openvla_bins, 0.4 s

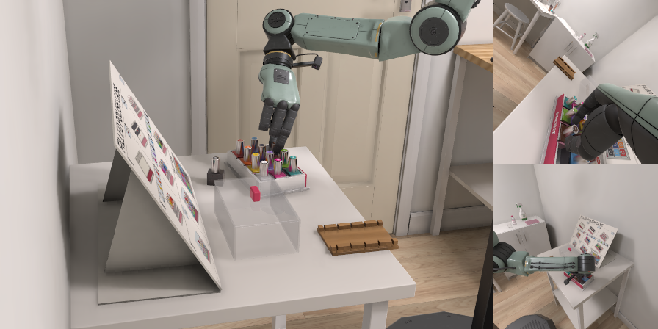R 63 -46 1453, -20 94 28, 11 31 -95, 13, tips 19 33 148, 20 79 150, 8 52 83, -13 50 74. Base. Camera 632, 2 -91 -42

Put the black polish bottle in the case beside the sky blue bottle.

116 110 113 131 157 135 30 128 128 128 128 128 128 127 130 132 128 127 130 128 128 128
